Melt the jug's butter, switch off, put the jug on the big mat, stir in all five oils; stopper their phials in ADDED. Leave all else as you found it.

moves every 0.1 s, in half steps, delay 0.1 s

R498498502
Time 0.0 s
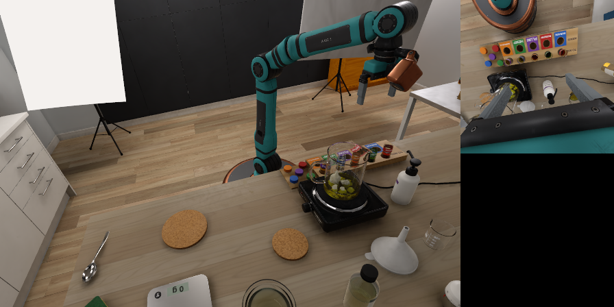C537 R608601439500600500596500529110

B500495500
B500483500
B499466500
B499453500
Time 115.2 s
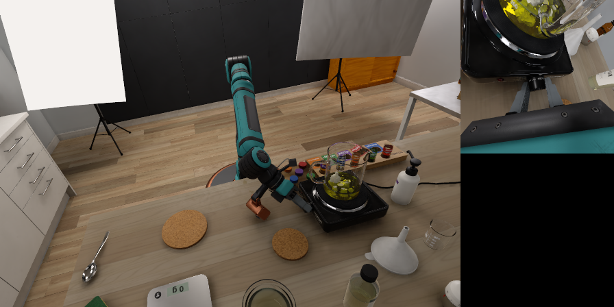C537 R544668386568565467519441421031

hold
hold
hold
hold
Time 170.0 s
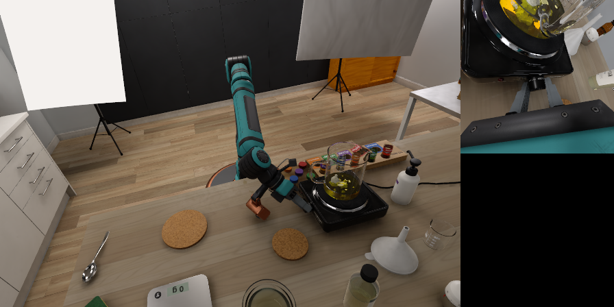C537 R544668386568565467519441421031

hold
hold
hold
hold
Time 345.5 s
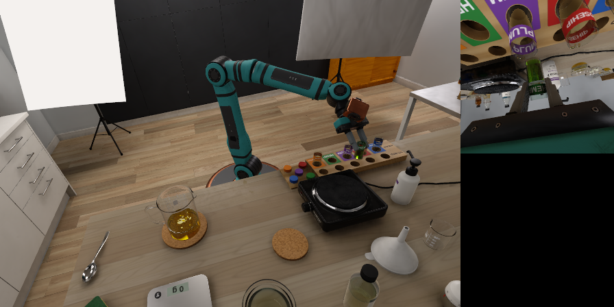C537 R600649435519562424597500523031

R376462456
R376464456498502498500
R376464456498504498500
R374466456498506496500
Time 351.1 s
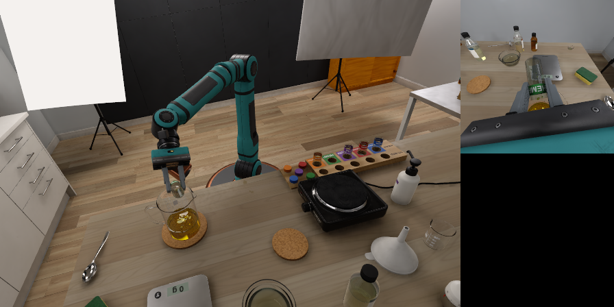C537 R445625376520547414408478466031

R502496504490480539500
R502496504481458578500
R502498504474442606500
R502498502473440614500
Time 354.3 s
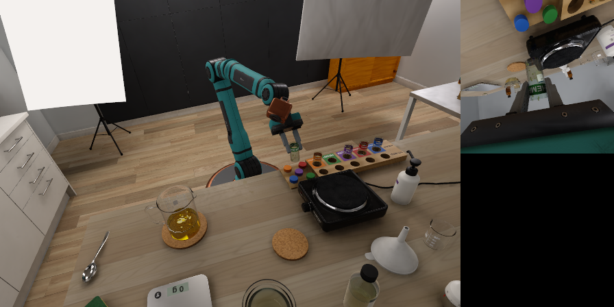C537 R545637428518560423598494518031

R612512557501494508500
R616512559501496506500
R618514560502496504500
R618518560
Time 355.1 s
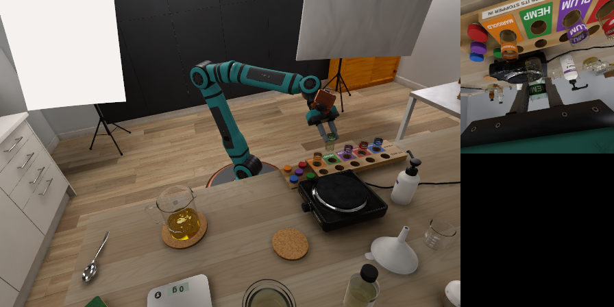C537 R583646446518561423597500523031

R513560508
R502532504
hold
R500502502
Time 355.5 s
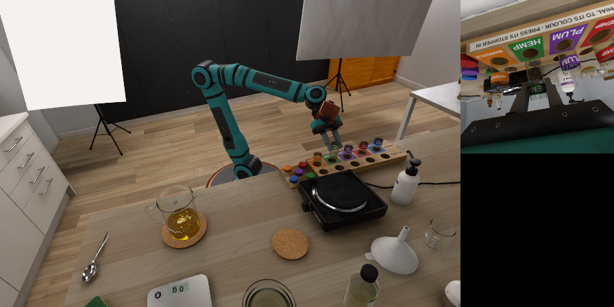C537 R586656448518561423597499523031

hold
hold
hold
hold
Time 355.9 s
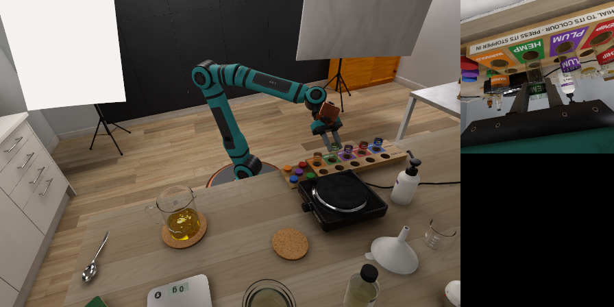C537 R586656448518561423597499523031

hold
hold
hold
hold
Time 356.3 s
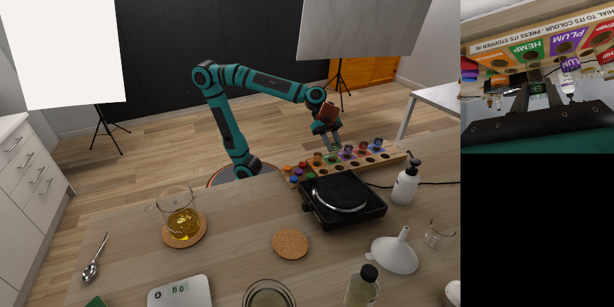C537 R586656448518561423597499523031

R500498502
hold
hold
R497508506
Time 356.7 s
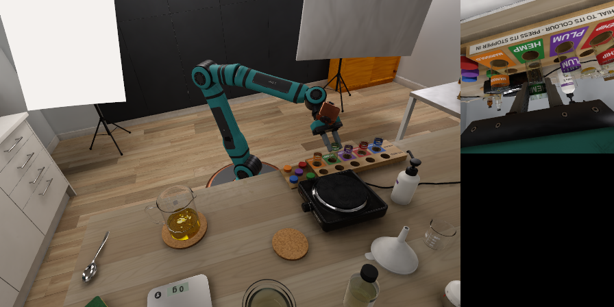C537 R586656448518561423597499523031

R495518508
R495526508
R498528504
R500528502
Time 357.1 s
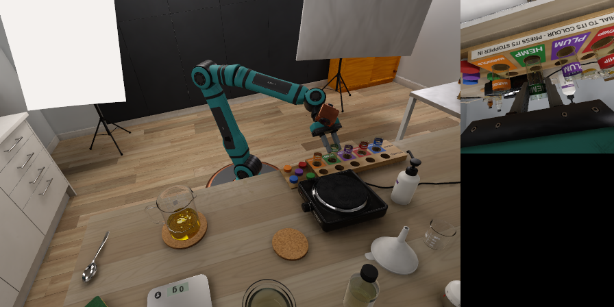C537 R586660448518561423597499523031

R500526502500500502500
R500516502
hold
hold
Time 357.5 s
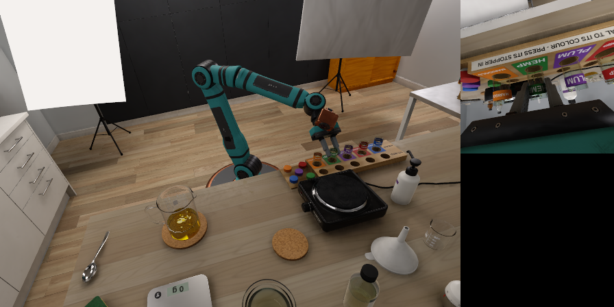C537 R586664448518561423597500523031

hold
hold
hold
hold
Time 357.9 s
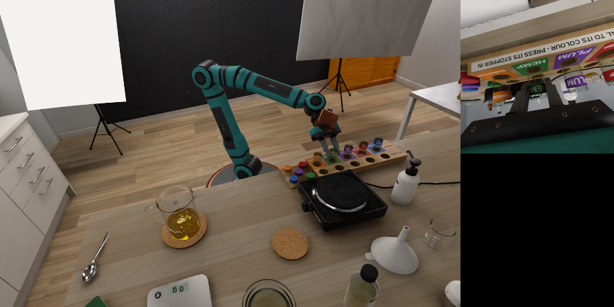C537 R586664448518561423597500523031

hold
hold
hold
R498500502500500500515
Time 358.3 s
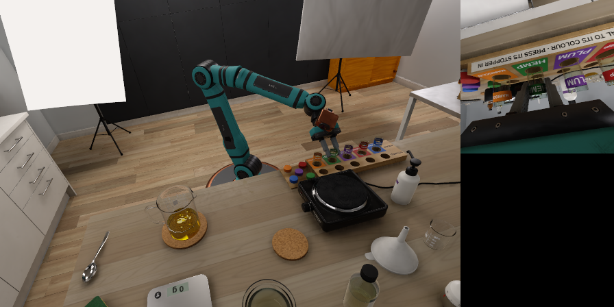C537 R586664448518561423597500523031

hold
hold
hold
R500486502
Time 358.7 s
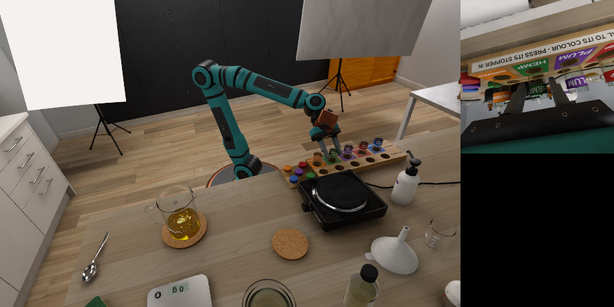C537 R585664448518562423597500523046

R500466502
R496436504
R486404502
R460398502500500500496
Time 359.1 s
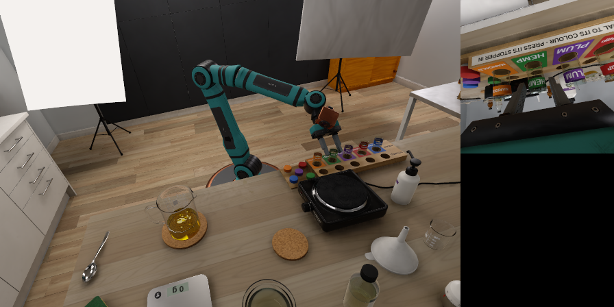C537 R585660448518562423597500523046

R422418499502502500500
R388454497
R370484495502504500500
R364502497502504500500
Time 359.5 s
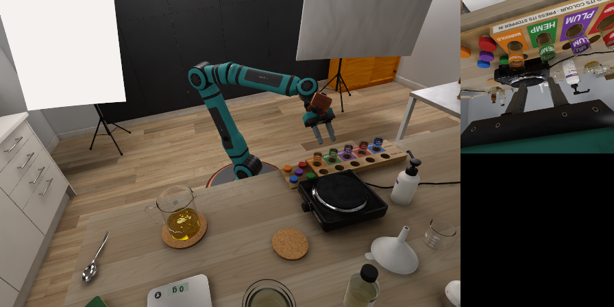C537 R571645448517563424598500522042

R364508497502504500500
R367512497504504500500
R376510496
R386510495502504500500
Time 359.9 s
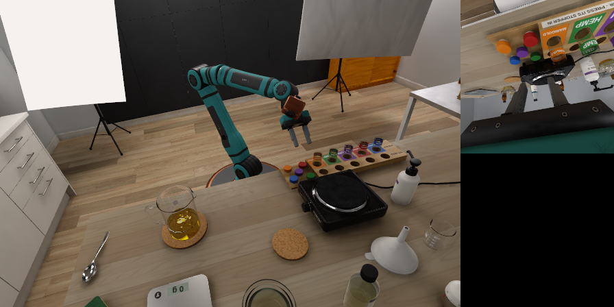C537 R548647447516564425598499520042

R396508496502504502500
R404510497502504502500
R408508496502504502500
R410508494
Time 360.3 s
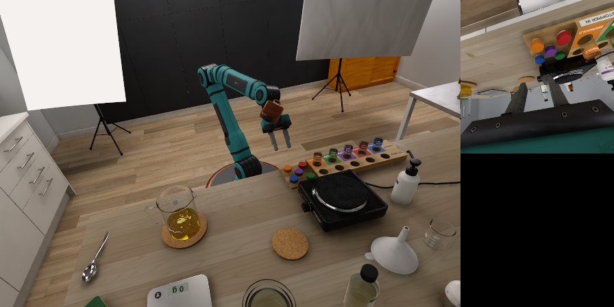C537 R530648447515565426598499519042

R412508492502504500500
R414508492
R417508489502504502500
R417508489
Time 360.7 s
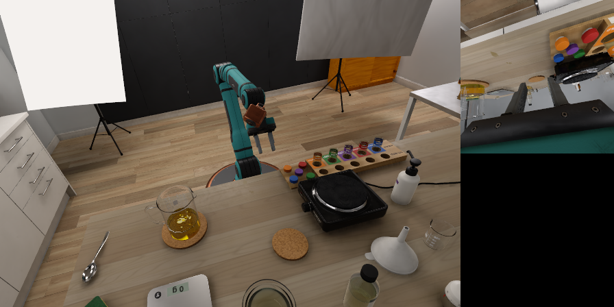C537 R515650446514566426598499518042

R417508487502502502500
R415508486504502500500
R411510482504504500500
R410510480
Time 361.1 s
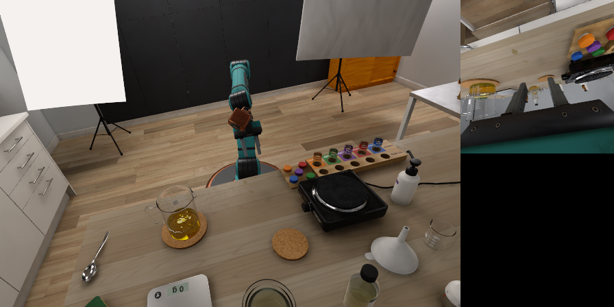C537 R500651444513567427599499517042

R406510477502504502500
R398510476502504502500
R390512472504504502500
R379514466504504500500
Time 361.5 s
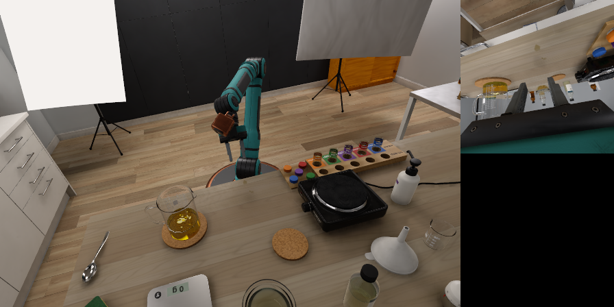C537 R484653440511568427599499515042

R372514459506504501500
R368514455
R369516451504504500500
R369516449504504500500
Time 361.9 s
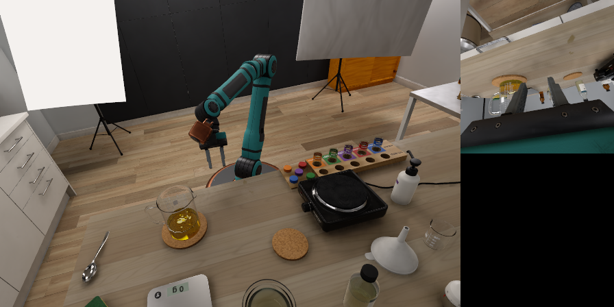C537 R462655433510570429599499513042

R371514445504506502500
R374512444504504502500
R376512440504504502500
R378514438504504500500
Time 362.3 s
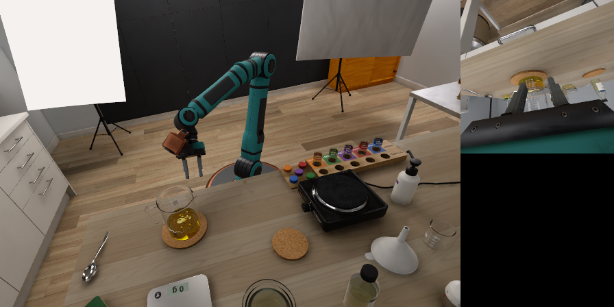C537 R440658423508571430599499511042

R379512434504504500500
R381512432502504500500
R383512429502504502500
R387512427502504502500
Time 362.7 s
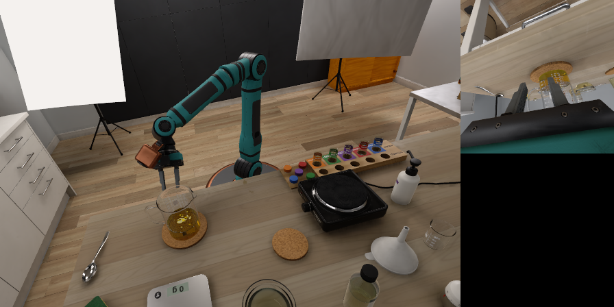C537 R419660412507573432600499509042

R388510425504504502500
R388510425504504500500
R388510425502504500500
R389510427502504500500
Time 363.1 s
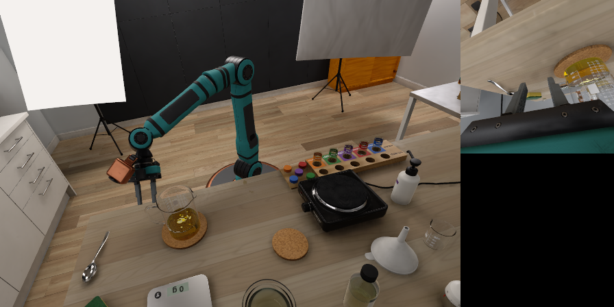C537 R399663398505575434600499507042

R389510427502504502500
R390510425502504502500
R391510427502504502500
R410508440
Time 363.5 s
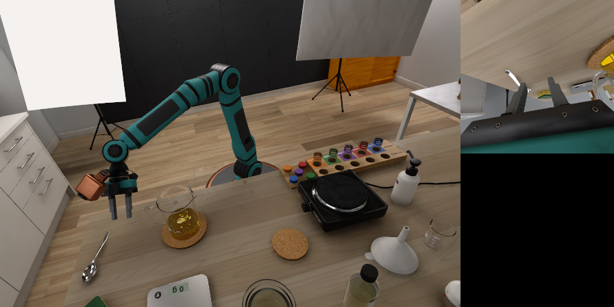C537 R379665385503576435600500505042

R434504456502502500500
R464500478
R485496492
hold
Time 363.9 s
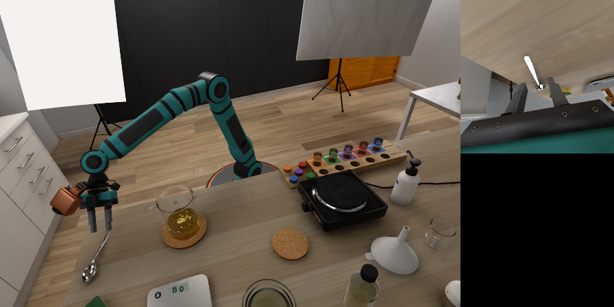C537 R368667377503577436600499504042

hold
hold
hold
hold
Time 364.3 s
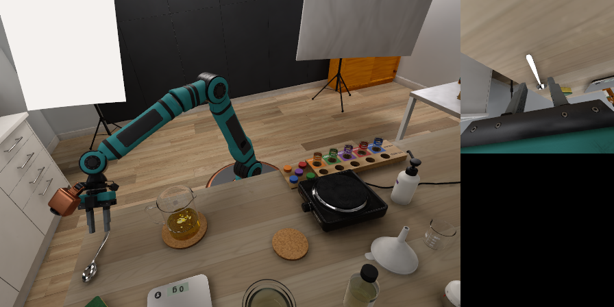C537 R367666377503577436600500504042

hold
hold
hold
hold
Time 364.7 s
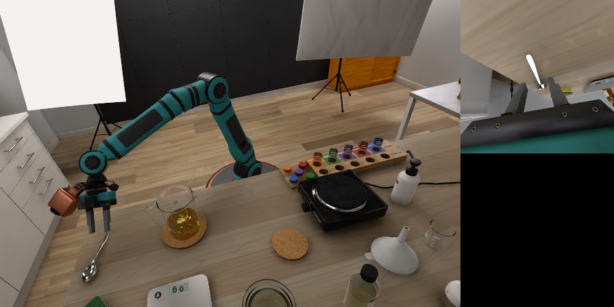C537 R367666377503577436600500504042

R502496502
hold
hold
R501512506
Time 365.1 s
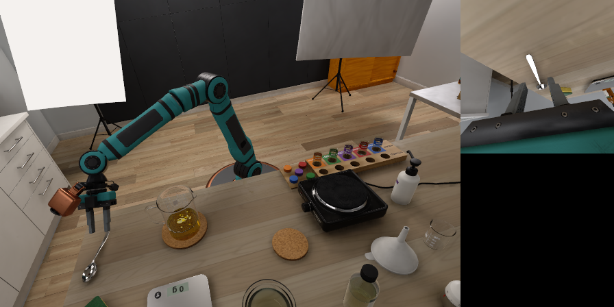C537 R368666377503577436600500504042

R499528508
R497542508
R497546506
R500538504
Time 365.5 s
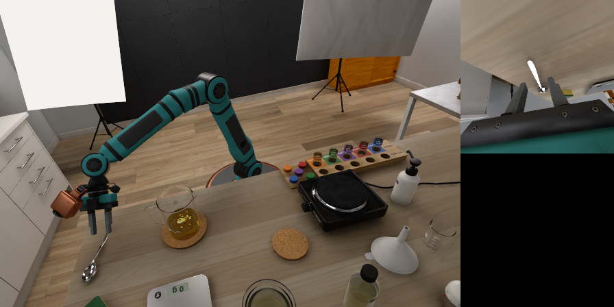C537 R367672378503577436600500504042

R502528504
R502514504500498502500
hold
hold
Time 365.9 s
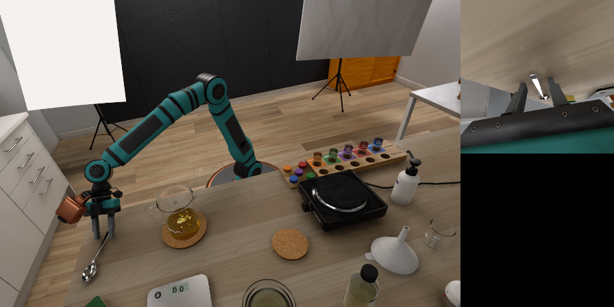C537 R367677378503577436600500504042

R502498502500500500460
R502498502500500500460
R502498502500500500465
hold
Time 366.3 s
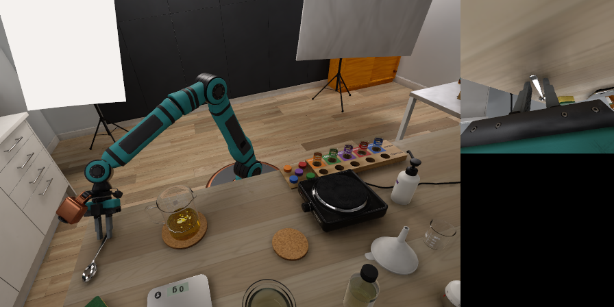C537 R367677378503577436600500504013

hold
hold
R502478502
R504456500
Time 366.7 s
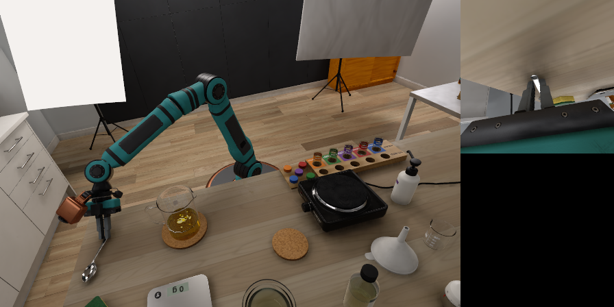C537 R367677378503577436600500504012

R516422498507494507500
R531402493515488514500
R546390489522482519500
R556392484526480521500
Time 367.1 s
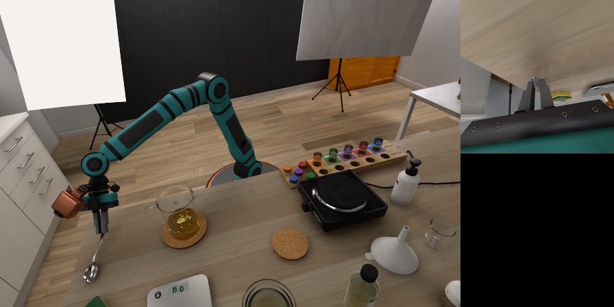C537 R370664377502580440600504509012

R560396485528478523500
R562398485529476525500
R562402489529476525500
R559406491529476525500
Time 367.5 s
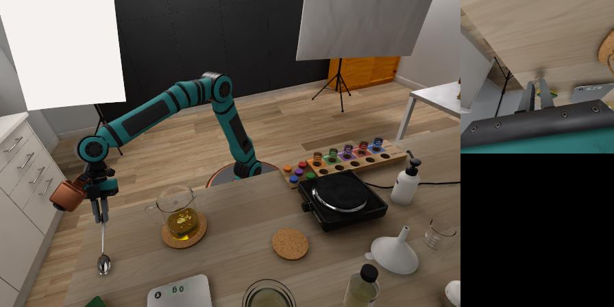C537 R380646374497589455596516524012

R559410493530478523500
R559412495530478523500
R561418497530478523500
R561422499529476525500
